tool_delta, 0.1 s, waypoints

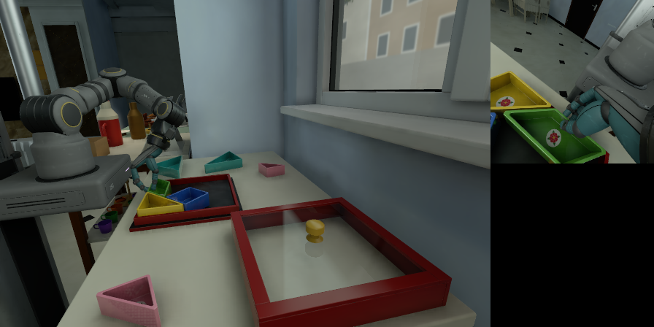R -278 247 623, 19 95 -25, -96 12 -25, 3, tips 13 28 104, 19 45 104, 4 44 104. Base. Camera 1089, -2 29 96, 100 5 0

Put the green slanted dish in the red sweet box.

R503499489500500501508t500498500i501505500m500509501 B500501500
